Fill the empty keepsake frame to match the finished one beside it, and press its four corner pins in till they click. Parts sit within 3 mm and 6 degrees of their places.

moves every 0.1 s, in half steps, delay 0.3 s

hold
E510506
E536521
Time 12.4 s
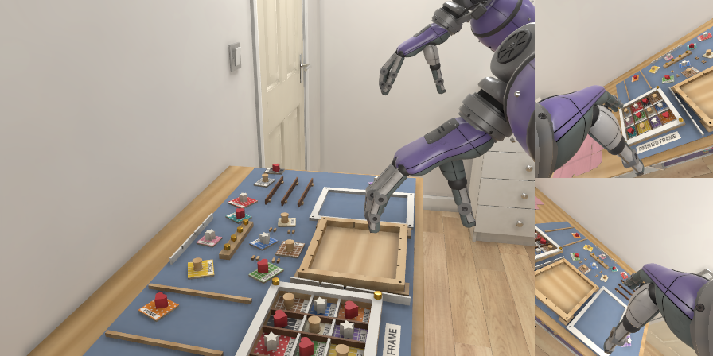C522 R577551508500600500401500514096t515488623i521606624m504606625r487607622e659547516 L547569388500600500599500486096t515512623i521394624m504394625r487393622e572539310

E569540
E597556
E607562
E596556
E566538
hold
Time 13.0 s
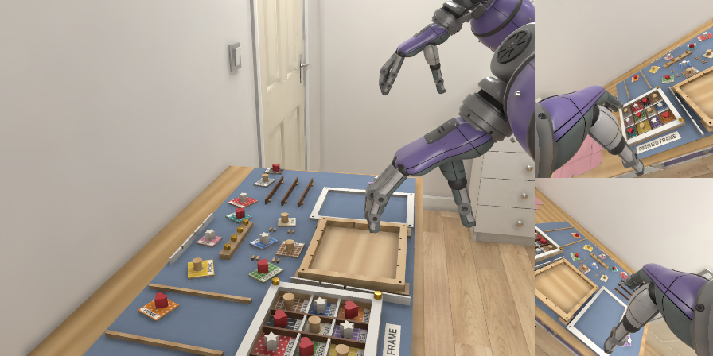C522 R577551508500600500401500514096t515488623i521606624m504606625r487607622e659547516 L547569388500600500599500486096t515512623i521394624m504394625r487393622e572539310

hold
hold
hold
hold
hold
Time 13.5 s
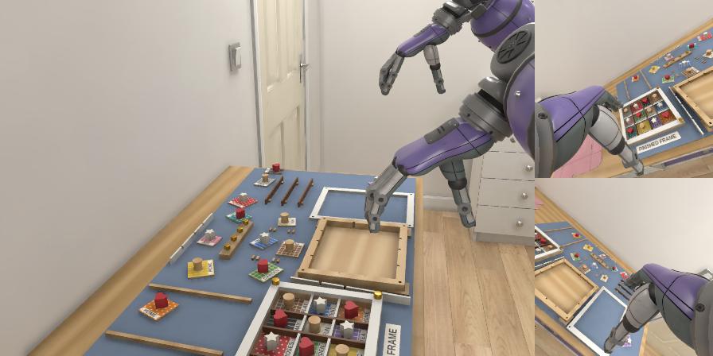C522 R577551508500600500401500514096t515488623i521606624m504606625r487607622e659547516 L547569388500600500599500486096t515512623i521394624m504394625r487393622e572539310

hold
B502498499
B505493498
B508488496
B512483493
B516478491
B519473490
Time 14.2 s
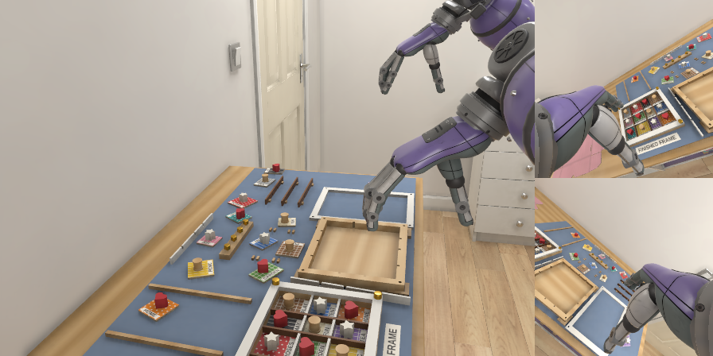C522 R576551510500600500401500515096t515488623i521606624m504606625r487607622e659547518 L546569391500600500599500485096t515512623i521394624m504394625r487393622e570539313

B522469489
B524466488
B525464487
B526462486
B528461485
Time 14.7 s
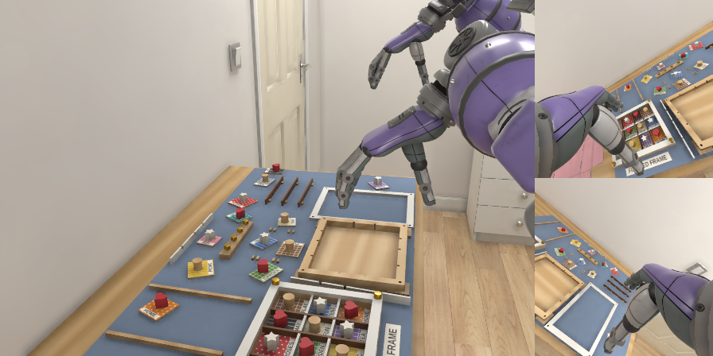C522 R573551529500600500402500519096t515488623i521606624m504606625r487607622e656547534 L538569411500600500598500482096t515512623i521394624m504394625r487393622e560539332

B528460485
B528461485
B526462486
B525464487
B523467488
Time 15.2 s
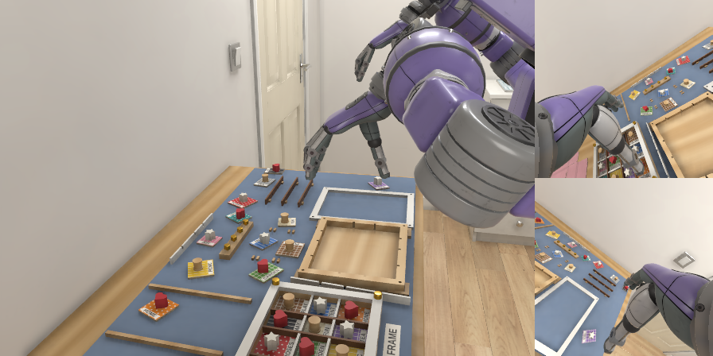C522 R569552556500600500403500524096t515488623i521606624m504606625r487607622e653547556 L528570440500600500597500476096t515512623i521394624m504394625r487393622e546539360

B521471489
B519474490
B515478492
B512483494
B508488495
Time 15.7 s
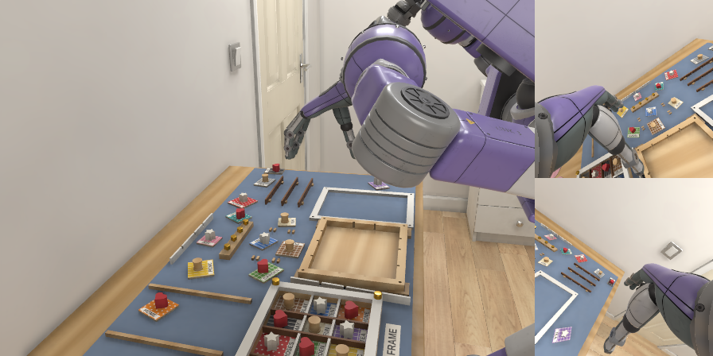C522 R568552578500600500404500528096t515488623i521606624m504606625r487607622e651547575 L522569464500600500596500472096t515512623i521394624m504394625r487393622e536539383

B505494497
hold
hold
hold
hold
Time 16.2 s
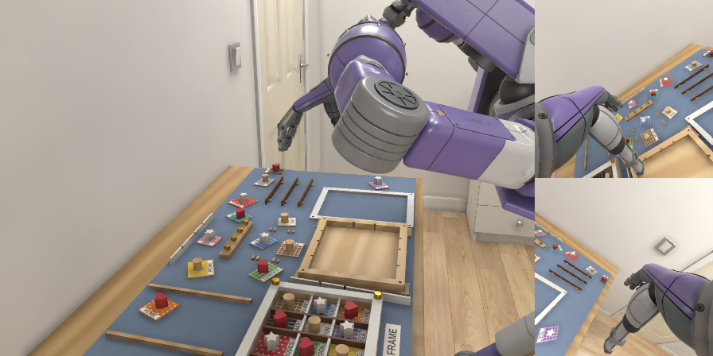C522 R567552586500600500404500529096t515488623i521606624m504606625r487607622e650547581 L520569472500600500596500471096t515512623i521394624m504394625r487393622e533539391

hold
hold
hold
hold
Lr500502500
Li501500500m501500500r500520501
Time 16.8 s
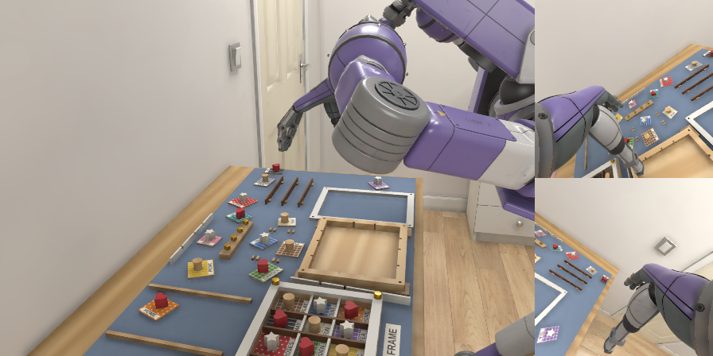C522 R567551585500600500404500529096t515488623i521606624m504606625r487607622e650547581 L520569471500600500596500471096t515512623i521394624m504394625r487393622e533539391

Li502500500r501552487
Li502500500m502500500r502562457
Lr502541447
hold
Lr501501487
Lr500500495
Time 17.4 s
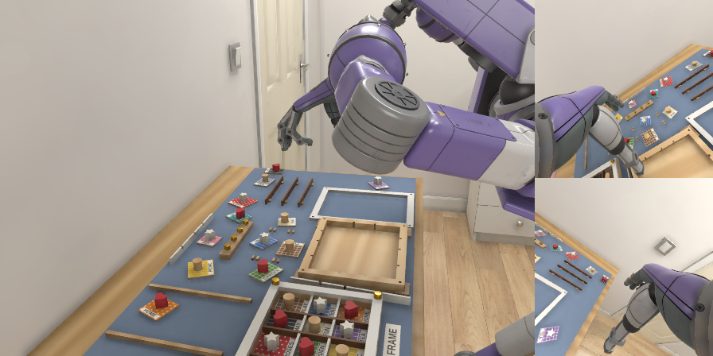C522 R567551585500600500404500529096t515488623i521606624m504606625r487607622e650547581 L520569471500600500596500471096t515512623i523394624m506394625r489460583e533539391

hold
Rr500499500
Ri501500500m501500500r500480501
Ri502500500m502500500r501448487
Ri502500500r502438457
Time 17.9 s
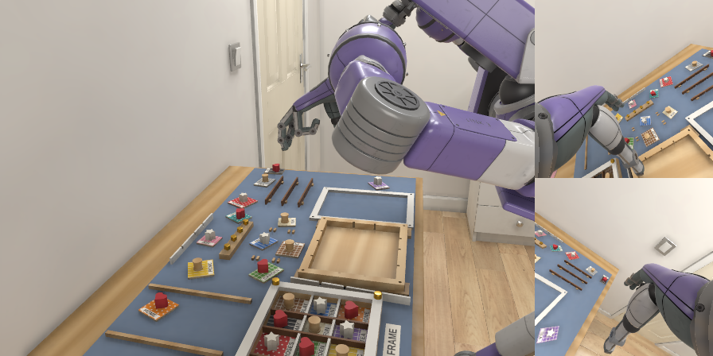C522 R567551585500600500404500529096t515488623i521606624m504606625r487606622e650547581 L520569471500600500596500471096t515512623i523394624m506394625r490460566e533539391

Rr502459447
hold
Rr501498487
Rr501500495
L498502501t500497501i501506501m500503500
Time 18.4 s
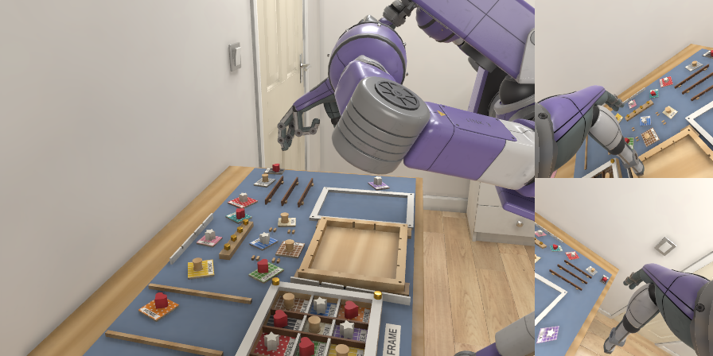C522 R567551585500600500404500529096t515488623i523606624m506606625r490540571e650547581 L520569471500600500596500471096t515512623i523394624m506394625r490460566e533539391

L490506503t500492501i501511501m500508500
L478514509t500488501i500514501m500512500
L457530517t500488500i500512500m500512500
L437544525t500489500i500511500m500512500
L417556529t500488500i500511500m500512500
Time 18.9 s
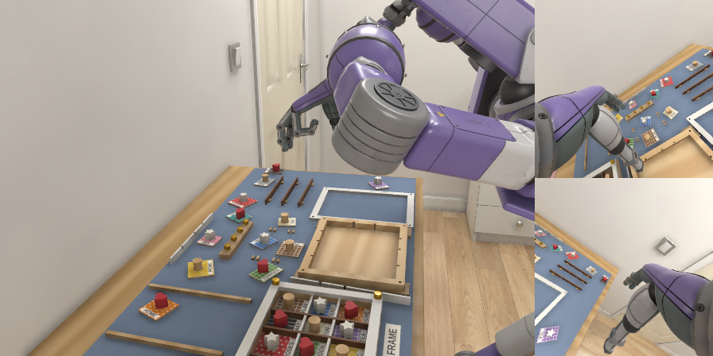C522 R567551585500600500404500529096t515488623i523606624m506606625r491540566e650547581 L518571472500600500596500471085t515504624i524406626m506402625r490460566e532540391

L406562535t500486500i500512500m500512500e485534527
L402566536t500488500i500512500m500512500e485534534
L402564536t500489500i500512500m500512500e486532538
L400566536t500491500i500513500m500512500
L402568536t500491500i500506500m500512500
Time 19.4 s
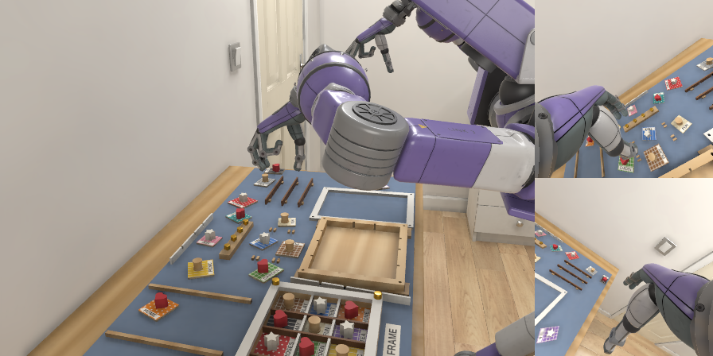C522 R567551585500600500404500529096t515488623i523606624m506606625r491540566e650547581 L497584480501600500596499471047t515485624i524425626m506421625r490460566e529548398

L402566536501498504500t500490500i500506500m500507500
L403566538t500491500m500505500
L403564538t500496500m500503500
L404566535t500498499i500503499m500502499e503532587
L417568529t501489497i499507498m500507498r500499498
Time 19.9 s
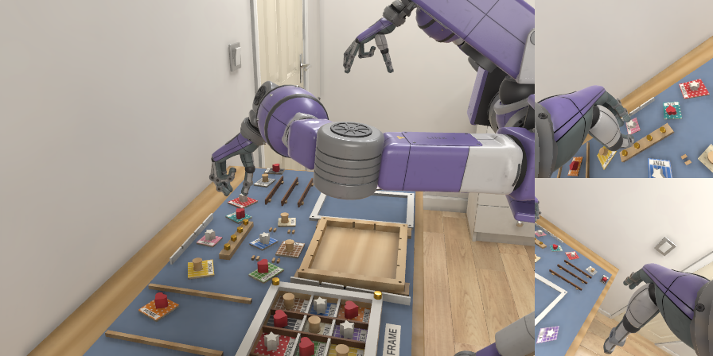C522 R567551585500600500404500529096t515488623i523606624m506606625r491540566e650547581 L472601489500600499596500472019t515470625i524437626m506436625r490460566e526558412

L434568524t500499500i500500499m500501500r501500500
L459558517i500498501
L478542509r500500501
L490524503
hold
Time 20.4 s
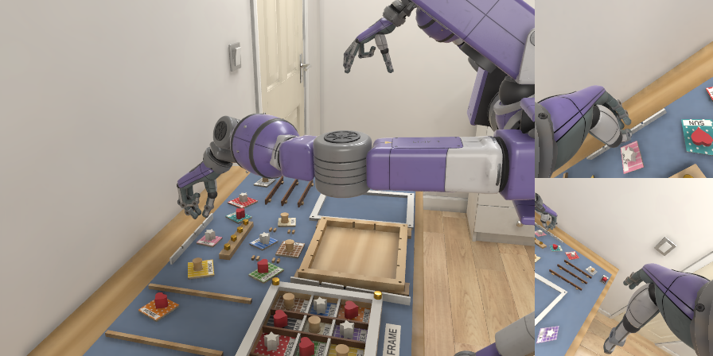C522 R567551585500600500404500529096t515488623i523606624m506606625r491540566e650547581 L454618496500600500596500472011t515466624i524440625m506440625r490460566e528567433

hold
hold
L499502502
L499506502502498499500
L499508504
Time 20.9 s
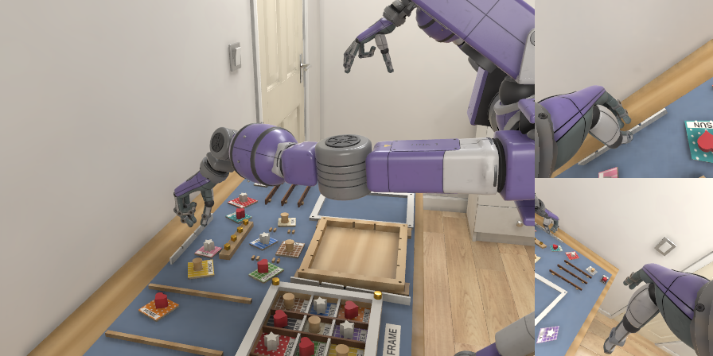C522 R567551585500600500404500529096t515488623i523606624m506606625r491540566e650547581 L453621496499600500596501472014t515468624i524439626m506439625r490460566e529568435

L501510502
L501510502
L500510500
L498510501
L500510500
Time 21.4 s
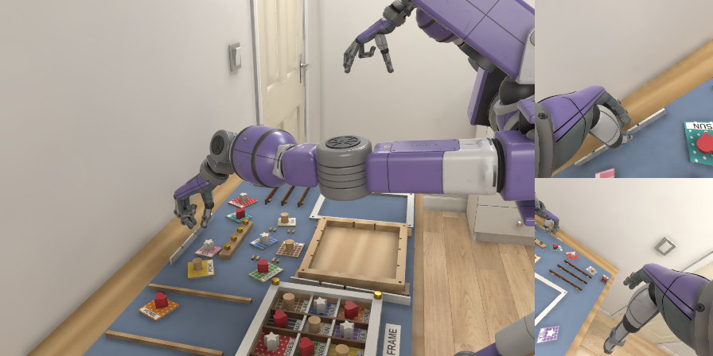C522 R567551585500600500404500529096t515488623i523606624m506606625r491540566e650547581 L453623497500600501596501472014t515468624i524439626m506439625r490460566e529570436

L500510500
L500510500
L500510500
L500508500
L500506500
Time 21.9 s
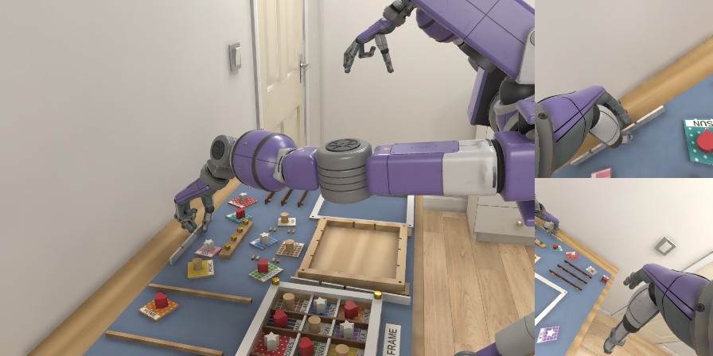C522 R567551585500600500404500529096t515488623i523606624m506606625r491540566e650547581 L452626497500600501596501472014t515468624i524439626m506439625r490460566e530571437

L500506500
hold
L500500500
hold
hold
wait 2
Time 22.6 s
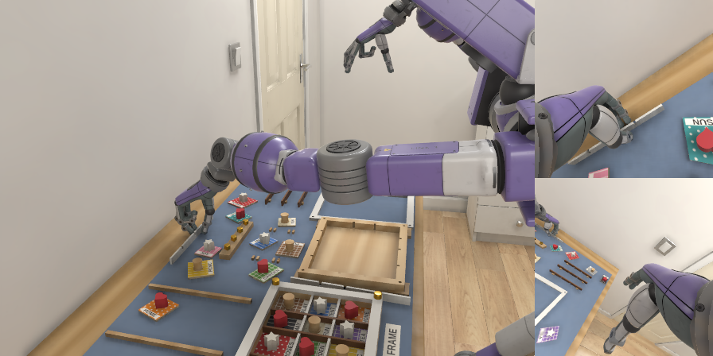C522 R567551585500600500404500529096t515488623i523606624m506606625r491540566e650547581 L453626497500600501596500472014t515468624i524439626m506439625r490460566e530571437

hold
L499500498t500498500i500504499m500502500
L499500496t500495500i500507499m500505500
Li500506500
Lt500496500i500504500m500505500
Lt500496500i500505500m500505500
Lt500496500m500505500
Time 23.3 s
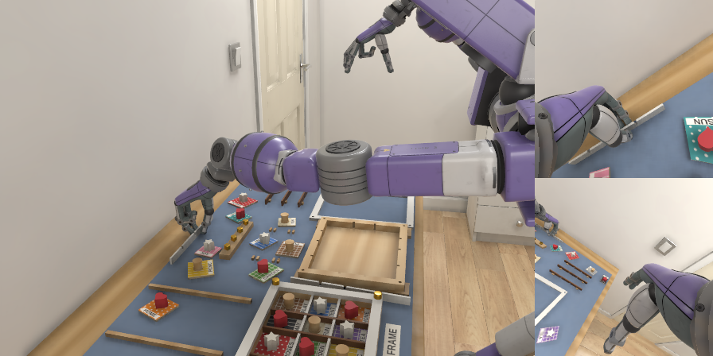C522 R567551585500600500404500529096t515488623i523606624m506606625r491540566e650547581 L452626496500600501596501473006t515464624i524444625m506443625r490460566e530571437

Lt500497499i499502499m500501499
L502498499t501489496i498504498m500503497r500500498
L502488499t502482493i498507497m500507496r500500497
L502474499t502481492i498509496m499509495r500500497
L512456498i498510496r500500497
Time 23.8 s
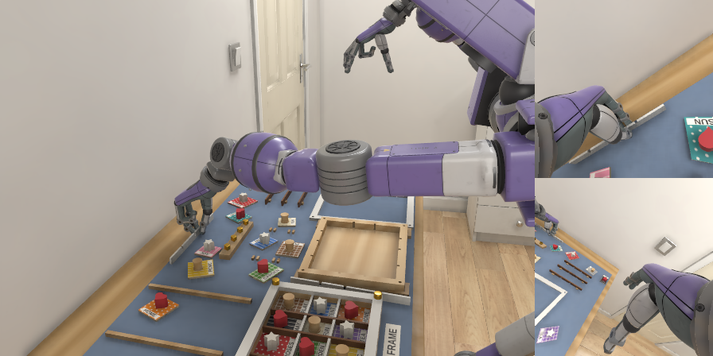C522 R567551585500600500404500529096t515488623i523606624m506606625r491540566e650547581 L452626496500600501596501472001t515462624i523447625m506446625r490460566e530571436

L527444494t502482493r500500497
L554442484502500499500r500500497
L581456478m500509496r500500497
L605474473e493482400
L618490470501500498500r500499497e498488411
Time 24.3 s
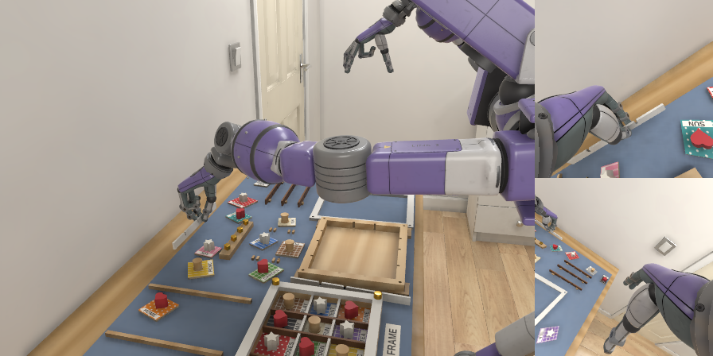C522 R567551585500600500404500529096t515488623i523606624m506606625r491540566e650547581 L458615495499600501596501472000t515461624i524447625m506447625r490460561e527566426

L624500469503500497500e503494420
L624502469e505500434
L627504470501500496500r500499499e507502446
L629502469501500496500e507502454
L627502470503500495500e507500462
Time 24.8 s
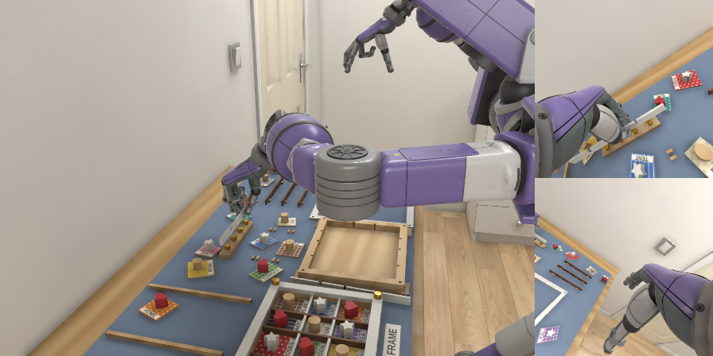C522 R567552585500600500404500529096t515488623i523606624m506606625r491540566e650547581 L487612488499600504596502473000t515461624i524447625m506447625r490459557e526564404

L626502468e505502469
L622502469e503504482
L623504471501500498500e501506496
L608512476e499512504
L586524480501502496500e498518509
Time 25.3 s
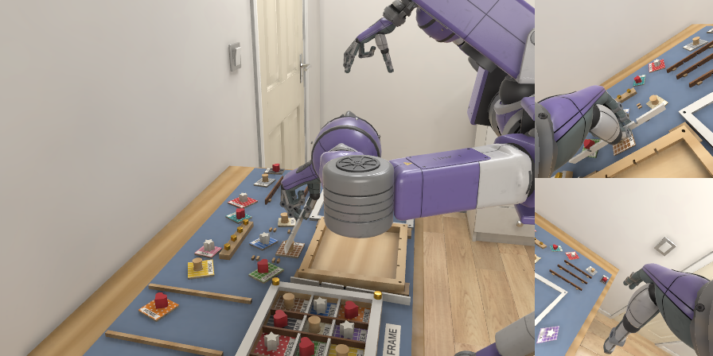C522 R567551585500600500404500529096t515488623i523606624m506606625r491540566e650547581 L519612480501600506596501473000t515461624i524447625m506447625r490458556e528565395

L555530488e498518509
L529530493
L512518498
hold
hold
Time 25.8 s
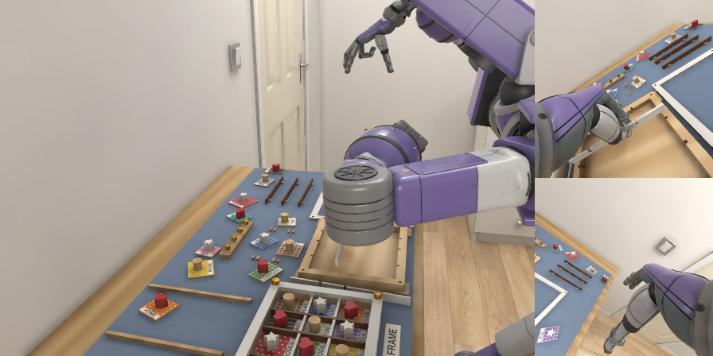C522 R567552585500600500404500529096t515488623i523606624m506606625r491540566e650547581 L538617475502600507596500472000t515461624i524447625m506447625r490458556e528568397

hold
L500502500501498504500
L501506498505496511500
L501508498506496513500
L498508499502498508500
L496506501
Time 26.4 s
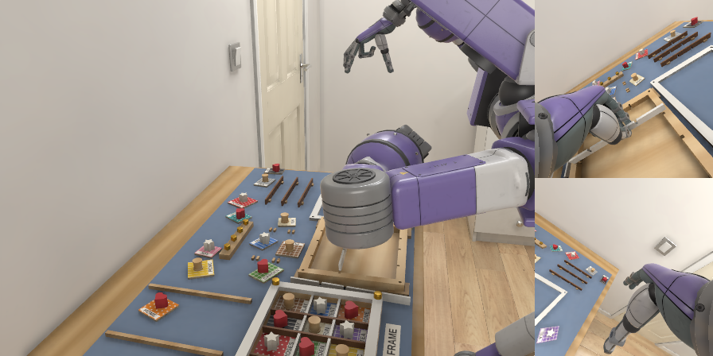C522 R567551585500600500404500529096t515488623i523606624m506606625r491540566e650547581 L539619475499600508596503473000t515461624i524447625m506447625r490458556e528570397

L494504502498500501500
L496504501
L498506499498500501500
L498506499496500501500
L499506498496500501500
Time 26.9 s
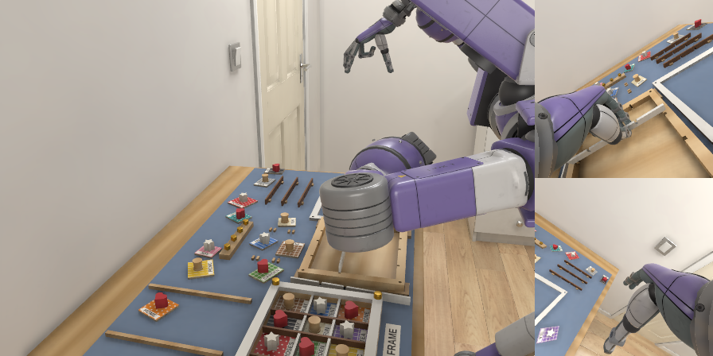C522 R567551585500600500404500529096t515488623i523606624m506606625r491540566e650547581 L537620475495600509596507474000t515461624i524447625m506447625r490458556e528571398

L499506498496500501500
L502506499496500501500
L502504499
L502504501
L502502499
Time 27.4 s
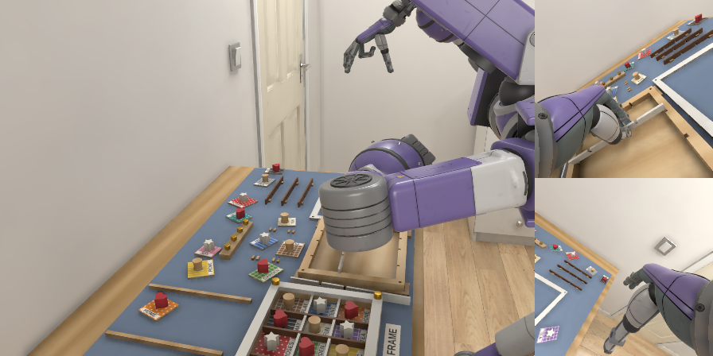C522 R567551585500600500404500529096t515488623i523606624m506606625r491540566e650547581 L537622475495600506596507474000t515461624i524447625m506447625r490458556e528572399

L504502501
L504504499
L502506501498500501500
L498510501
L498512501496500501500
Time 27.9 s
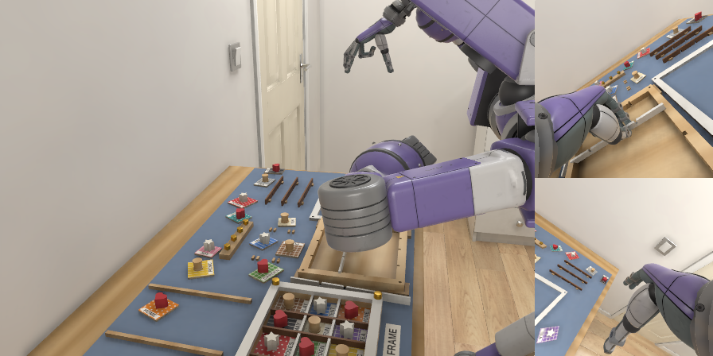C522 R567551585500600500404500529096t515488623i523606624m506606625r491540566e650547581 L538622475494600505596507474000t515461624i524447625m506447625r490458556e528572400

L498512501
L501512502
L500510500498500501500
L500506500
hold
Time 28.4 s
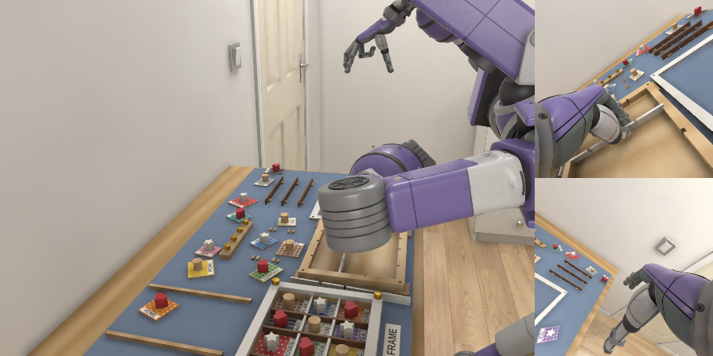C522 R567551585500600500404500529096t515488623i523606624m506606625r491540566e650547581 L538625475494600503596507474000t515461624i524447625m506447625r490458556e528574401

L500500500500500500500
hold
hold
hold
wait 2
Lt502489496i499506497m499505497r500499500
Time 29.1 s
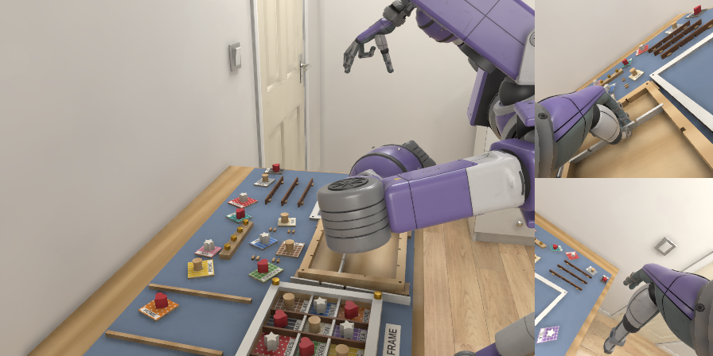C522 R567551585500600500404500529096t515488623i523606624m506606625r491540566e650547581 L538625475493600503596507474000t515461624i524447625m506447625r490458556e528574401

Lt500498500i500501500m500501500r500499500
L500500500t500501500i500499500m500499500r500501500
L500498500t500501500i499499500m500499500r500501500
L500488500t500502500i499498500m500498500
L498476499t500502500i500497500m500497500
L487458498500506500500t500505500i500494500m500495500r500501503
L469448495501514502500r500501505
L447458489501526504500t500502500m500497500r500501505
L426474483503538503500r500501506
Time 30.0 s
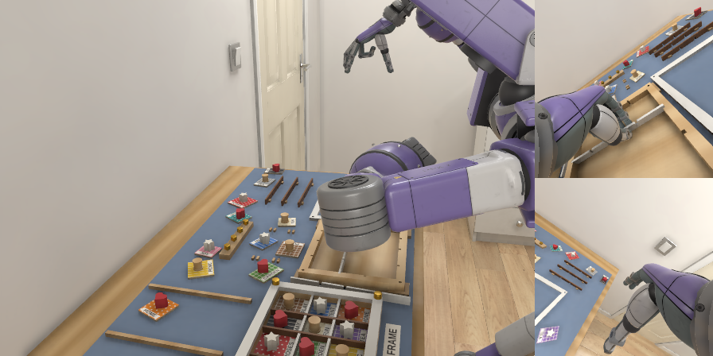C522 R567551585500600500404500529096t515488623i523606624m506606625r491540566e650547581 L538622475493600503596507473006t515464624i524444626m506443625r490458556e527571400

L417488473504550505500e544478378
L420496464504558507500r500500503
L439500456506560506500r500500502
L454502451508562506500
L475502445508562506500
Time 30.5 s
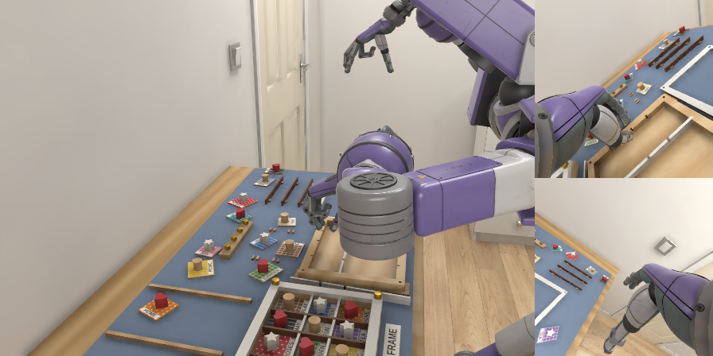C522 R567551585500600500404500529096t515488623i523606624m506606625r491540566e650547581 L522614471492599506583511445013t515467624i523439626m506439625r490460565e535565376

L495502441508560506500
L514500437507556504500
L526498436507554504500
L547500429507556502500
L570502420509560502500
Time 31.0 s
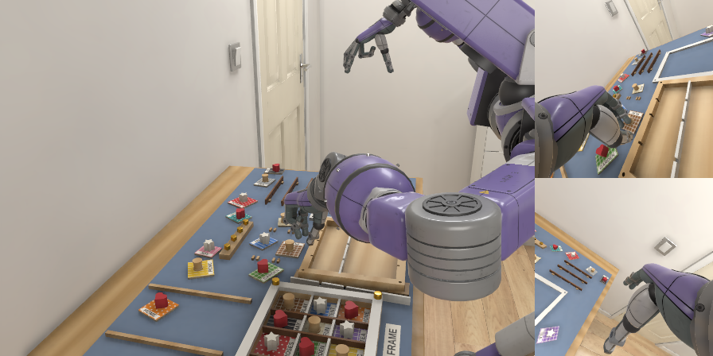C522 R567551585500600500404500529096t515488623i523606624m506606625r491540566e650548581 L514614458493598517543518411013t515467624i523439626m506439625r490460566e551563356

L595502413508562500500
L613502409508562500500
L616512415508556498500
L606528428505546496500
L579536449503534497500
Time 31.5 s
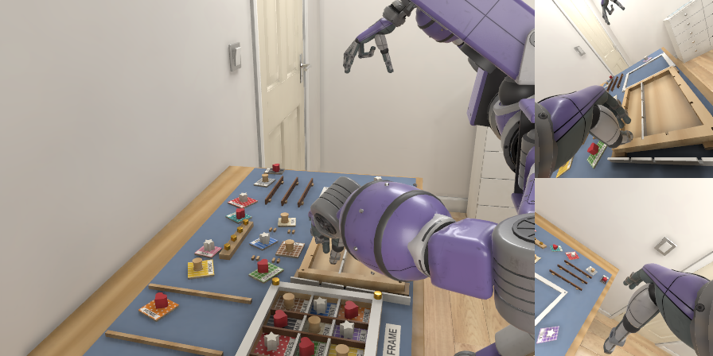C522 R567551585500600500404500529096t515488623i523606624m506606625r491540566e650547581 L531614438501597526496526403013t515467624i523439626m506439625r490460566e571564343

L551534468501522498500
L527524486
hold
L504504499498502499500
L500500500
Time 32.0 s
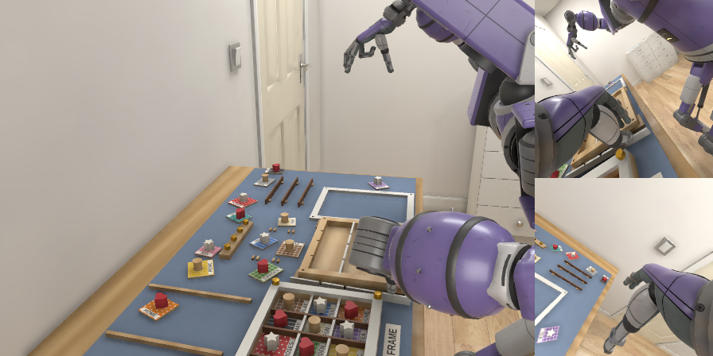C522 R567551585500600500404500529096t515488623i523606624m506606625r491540566e650547581 L551620425509595529468530410013t515467624i523439626m506439625r490460566e583562338

Lt500499500i500502500m500501500
L500502500t500497499m500502499
L502506499t500499500i500501500m500501500
L502510499501502498500t500496499i500502499m500502499
L502512499t501490497i499506498m500505498r500500498
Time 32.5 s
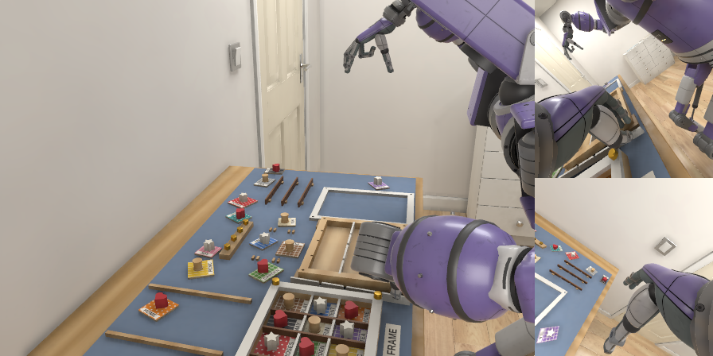C522 R567551585500600500404500529096t515488623i523606624m506606625r491540566e650547581 L551621424510596528467529410012t515467624i523440626m506440625r490460566e583563338

L499512498t500500501i500501500m500501500r500499500
L499512498t500497500i500501500m500501500r500500499
L500512500t499505502i501497501m500498502r500500501
L500512500m500499501
L500510500
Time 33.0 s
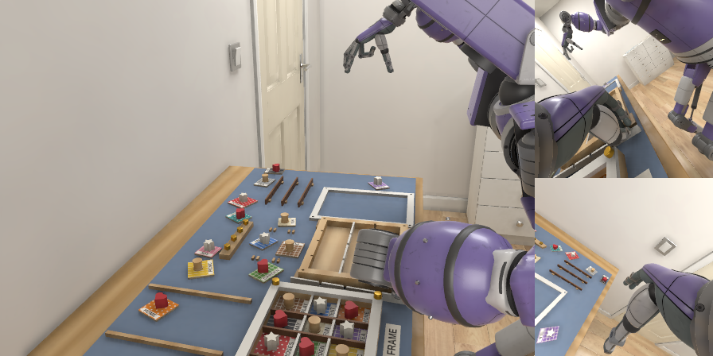C522 R567551585500600500404500529096t515488623i523606624m506606625r491540566e650547581 L552624424511595528467530411003t515461623i523444625m506443624r490460565e581563339

hold
L500500500
hold
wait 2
Lt500502500
hold
